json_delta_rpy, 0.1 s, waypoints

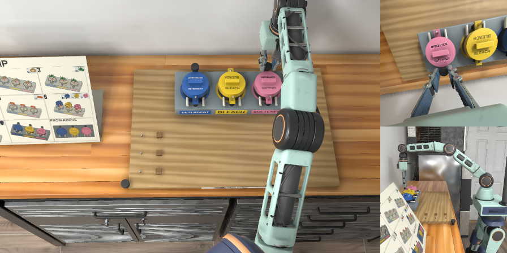R 663 -78 131, 0 1 -100, -8 100 1, 25. Base. Camera -56 187 1239, 42 -1 -91, -1 -100 1

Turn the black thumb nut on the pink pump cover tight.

{"arm": {"position": {"x": -1.2, "y": -2.5, "z": 0.4}, "rotation": {"roll": 0.0, "pitch": 0.4, "yaw": 0.4}, "grip": 0.25}, "base": {"forward": -0.2, "left": -0.3, "turn_left": 0.0}}
